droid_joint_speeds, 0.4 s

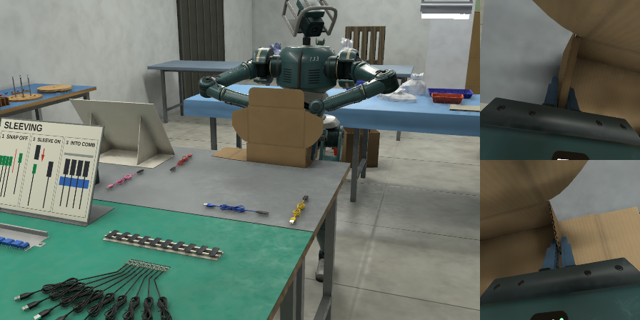R joints 73 39 -100 120 -150 80 93, 462 -123 845, 61 -2 -80, -4 -100 0, 7. L joints 87 39 -111 112 -125 65 83, 470 137 831, 39 -2 -92, -4 -100 0, 10. Torso joints 372. Base. Camera 2350 580 1436, -88 -36 -31, -37 93 -2

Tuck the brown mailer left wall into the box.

[0.00, 0.00, 0.00, 0.00, 0.00, 0.00, 0.00, 0.73, 0.00, 0.00, 0.00, 0.00, 0.00, 0.00, 0.00, 0.92, 0.000, 0.000, 0.000, 0.000]
